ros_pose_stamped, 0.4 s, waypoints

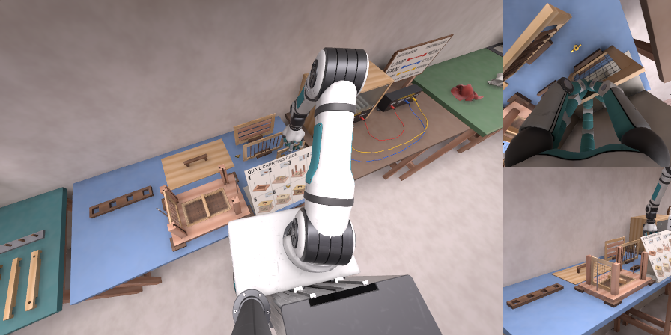R 569 -148 162, -3 0 -100, -97 -22 3, 18, tips 0 -11 147, 8 -2 147, 11 17 147, -10 17 146, -7 -2 150. Base. Camera 7 173 1004, 49 -10 -87, -19 -98 0
pose: {position: {x: 0.5689, y: -0.1480, z: 0.1619}, orientation: {x: 0.781, y: -0.624, z: -0.012, w: 0.012}}
gripper: {position: 0.0181}
thumb: {thumb_x: 0.0000, thumb_y: -0.0109, thumb_z: 0.1471}
index: {index_x: 0.0082, index_y: -0.0018, index_z: 0.1474}
middle: {middle_x: 0.0108, middle_y: 0.0173, middle_z: 0.1467}
ring: {ring_x: -0.0101, ring_y: 0.0170, ring_z: 0.1464}
little: {little_x: -0.0075, little_y: -0.0017, little_z: 0.1497}
base: {forward: 0.0000, left: 0.0000, turn_left: 0.000}

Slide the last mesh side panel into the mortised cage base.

pose: {position: {x: 0.5683, y: -0.1298, z: 0.2071}, orientation: {x: 0.781, y: -0.624, z: -0.012, w: 0.012}}
gripper: {position: 0.0029}
thumb: {thumb_x: 0.0000, thumb_y: -0.0064, thumb_z: 0.1446}
index: {index_x: 0.0032, index_y: 0.0002, index_z: 0.1443}
middle: {middle_x: 0.0091, middle_y: 0.0125, middle_z: 0.1446}
ring: {ring_x: -0.0091, ring_y: 0.0124, ring_z: 0.1449}
little: {little_x: -0.0005, little_y: 0.0013, little_z: 0.1456}
base: {forward: 0.0000, left: 0.0001, turn_left: 0.000}
